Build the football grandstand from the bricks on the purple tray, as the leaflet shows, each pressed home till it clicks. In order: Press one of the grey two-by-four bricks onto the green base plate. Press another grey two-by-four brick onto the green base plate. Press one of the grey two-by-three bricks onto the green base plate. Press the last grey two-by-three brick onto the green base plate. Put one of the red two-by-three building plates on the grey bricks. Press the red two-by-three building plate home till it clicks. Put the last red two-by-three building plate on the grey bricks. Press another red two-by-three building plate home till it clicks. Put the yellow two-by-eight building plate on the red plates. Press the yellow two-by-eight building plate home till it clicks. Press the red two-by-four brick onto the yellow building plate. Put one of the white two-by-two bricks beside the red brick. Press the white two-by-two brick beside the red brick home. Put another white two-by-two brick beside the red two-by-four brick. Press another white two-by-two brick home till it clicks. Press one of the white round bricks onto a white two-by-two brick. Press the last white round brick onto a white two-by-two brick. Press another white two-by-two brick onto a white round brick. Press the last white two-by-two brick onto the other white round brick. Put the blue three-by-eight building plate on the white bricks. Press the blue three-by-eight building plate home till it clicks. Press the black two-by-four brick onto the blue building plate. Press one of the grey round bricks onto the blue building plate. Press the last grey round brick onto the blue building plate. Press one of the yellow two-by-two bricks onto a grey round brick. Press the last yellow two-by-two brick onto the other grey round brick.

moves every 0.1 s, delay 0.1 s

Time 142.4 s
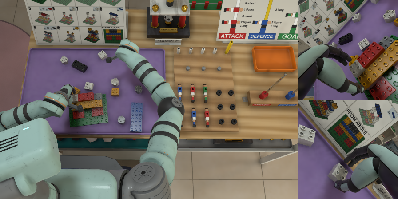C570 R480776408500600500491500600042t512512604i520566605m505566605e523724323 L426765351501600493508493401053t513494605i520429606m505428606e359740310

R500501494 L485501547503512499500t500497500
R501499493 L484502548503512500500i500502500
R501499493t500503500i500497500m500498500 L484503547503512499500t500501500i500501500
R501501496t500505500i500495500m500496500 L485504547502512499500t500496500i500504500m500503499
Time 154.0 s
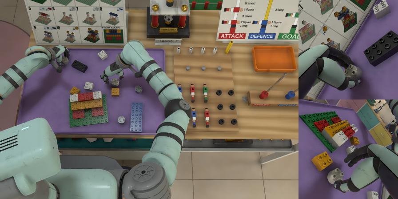C570 R468772375500600500402500478044t513511604i520568605m505567605e529723322 L410780403500600500467500406025t513480604i520443605m505442605e359726321

L506480484500496500500
L511478471500492500500
L514479460500489501500t501486497
L517481453500488501500t501484496m499509497e494507493
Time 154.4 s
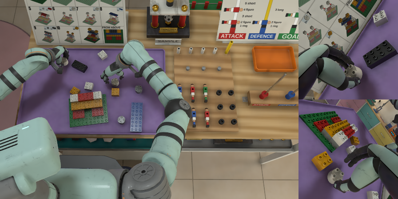C570 R468772375500600500402500478044t513511604i520568605m505567605e529723322 L412772396500600500473500404025t513480604i520443605m505442605e355726319

L519483450499487501500t501482495i499508498
L519486449499486502500
L519489449499486502500t501483495
L519491450499487501500
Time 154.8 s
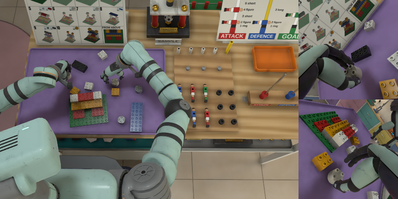C570 R468772375500600500402500478044t513511604i520568605m505567605e529723322 L419766377499600500490500400025t513480604i520443605m505442605e354731316

L517496456499488501500
L513502465499490502500
L508506479
L504509492500498501500
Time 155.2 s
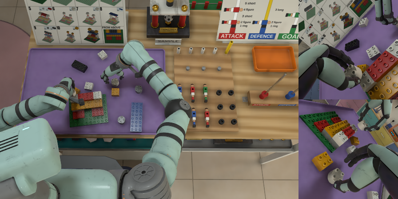C570 R468772375500600500402500478044t513511604i520568605m505567605e529723322 L426763358497600500509500400025t513480604i520443605m505442605e362741311

L501506497
hold
hold
hold
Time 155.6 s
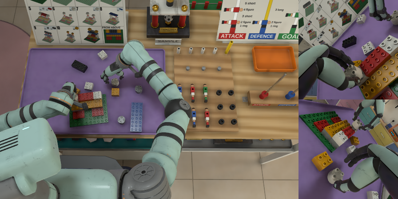C570 R468772375500600500402500478044t513511604i520568605m505567605e529723322 L428766354496600500513500401025t513480604i520443605m505442605e364743309

L499500500500501500500
L498501500500501501500
L498501500500501501500
L500502499
L500502499
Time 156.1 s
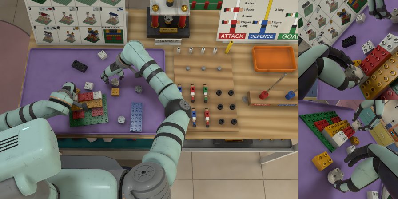C570 R468772375500600500402500478044t513511604i520568605m505567605e529723322 L427767354495600500511500401025t513480604i520443605m505442605e363742310

L500501499
hold
hold
L500503499t500480494i499510497m500512495
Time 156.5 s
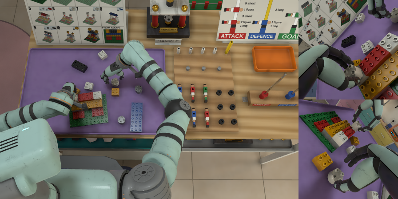C570 R468772375500600500402500478044t513511604i520568605m505567605e529723322 L427768354495600500511500401024t513480604i520443605m504442605e363742310

L500504499t502471489i498514496m500516493
L500505498t502469488i498515496m500516493
L499506498m500516493
Li499515495
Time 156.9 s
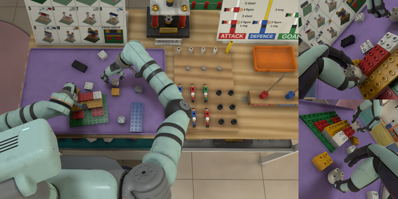C570 R468772375500600500402500478044t513511604i520568605m505567605e529723322 L428769354495600500511501401024t512479604i520444605m504442605e363742309

L500504499500500500500
hold
hold
L500501499e498497502
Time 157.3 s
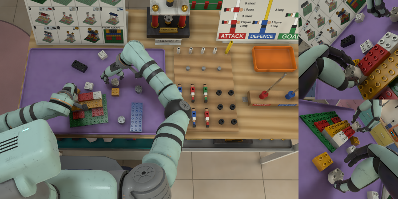C570 R468772375500600500402500478044t513511604i520568605m505567605e529723322 L427769354495600500511501401023t512479604i521445605m504442605e362742309

L500498499t502476492i497510497m500513495
L500498499t500492498i499503499m500505499
L500498499t500501500i500499500m500499500
Lt500501500i501499500m500499500
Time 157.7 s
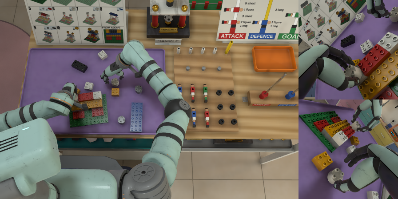C570 R468772375500600500402500478044t513511604i520568605m505567605e529723322 L427769354495600500511500401023t512479604i521445605m504442605e362742310

Lt500501500i500498500m500498500
L500497499t500501500i500498500m500498500
Lt500505500i500494500m500495500
L500496499t500506500i499493500m501494500
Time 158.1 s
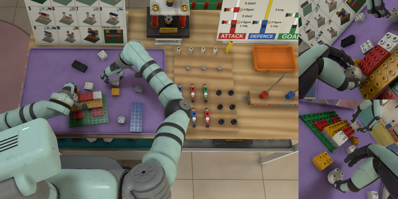C570 R468772375500600500402500478044t513511604i520568605m505567605e529723322 L427769354495600500511501401028t512482604i522443605m504440605e362742310

L500494499m501496500
L500489499t501502500m501499500
L500486499t501500500
L500491498
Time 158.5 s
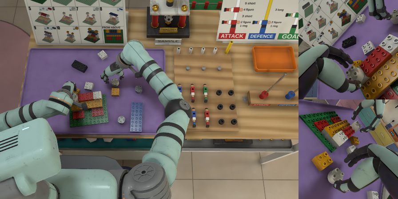C570 R468772375500600500402500478044t513511604i520568605m505567605e529723322 L427766355495600500511501401040t512487604i521436605m505434605e363742310

Lt500499500
L500498499
hold
R500499499 L499498499i500499500
R500501500500498500500 L496494499500501500500
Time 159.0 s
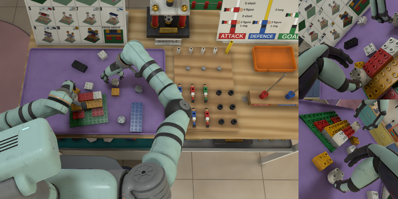C570 R468772375500600500402500478044t513511604i520568605m505567605e529723322 L428764354495600500511501401039t513487604i520435605m505435605e364742310

R499504500500496500500 L491490499500503500500
R499508500501495500500 L479488500500506499500
R499511500501495500500 L466487500500509499500
R499511499500497500500 L457488500500511499500
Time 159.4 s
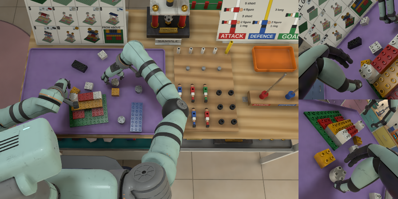C570 R468775376500600500404500472044t513511604i520568605m505567605e526724322 L421760355496600500504500400039t513486604i521435605m505435605e358739310

R500509499t500503500i500497500m500497500 L453490501499513498500
R500505499t500505500i500495500m500495500 L452492501499513498500
R500502499t500505500m500495500 L453494501500513499500
Rt500505500i500495500m500495500 L456495501500513499500
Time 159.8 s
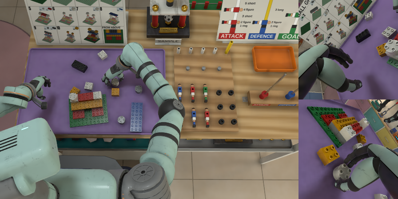C570 R468779376500600500404500471038t513514604i520564605m505564605e524725322 L400756355499600500485500401039t513486604i520435605m505435605e334729300

R501499499t500504500i500495500m500495500 L461496501499511499500
R501499499t500504500i500495500m500495500 L471497501499508499500
Rt500504500i500495500m500495500 L483497500500505499500
Rt500499500i500495500m501500500 L493498499
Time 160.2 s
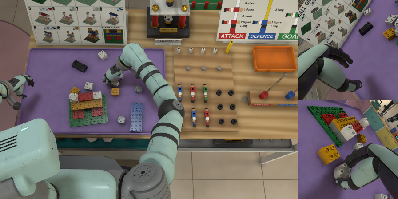C570 R468780376500600500404500471029t513518605i520559605m505559605e524726322 L384755356500600500470500405039t513486604i520435605m505435605e320718288

Rt500503499i500498499m500498499
Rt501511498i499496499m500495498
Rt501517496i499495498m499493497
Rt501513497i499495499m500495498
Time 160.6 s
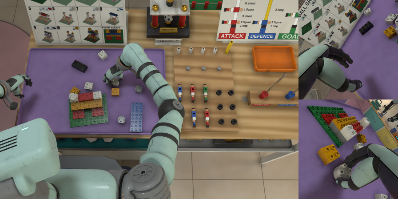C570 R468780376500600500404500471027t513518604i520558605m505558605e524726322 L383755356500600500469500405039t513486604i520435605m505435605e319716286

Ri500494498m500494498
Rt501512497
Rm500493498
Rt501513497
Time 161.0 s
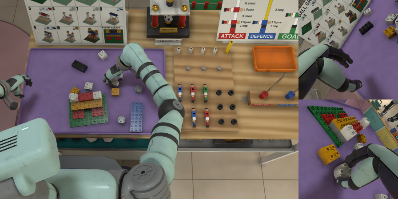C570 R468780376500600500404500471026t513520604i520558605m505558605e524726322 L383755356500600500469500405039t513486604i520435605m505435605e319716286

Ri499493499
Rt501514497 L501498499
hold
R500495498t501515496m500493498
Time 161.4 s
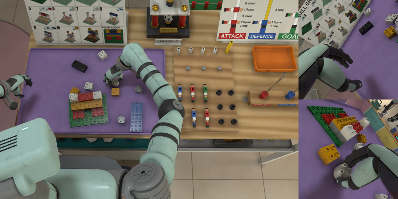C570 R468780376500600500404500471026t513520604i521557605m506558605e524726322 L383755356500600500469500405039t513486604i520435605m505435605e319716286

R500487498
R495478493501501500500i498492498m499492498
R486471483501504500500t501516496
R478469474500507501500t501517496m499491497
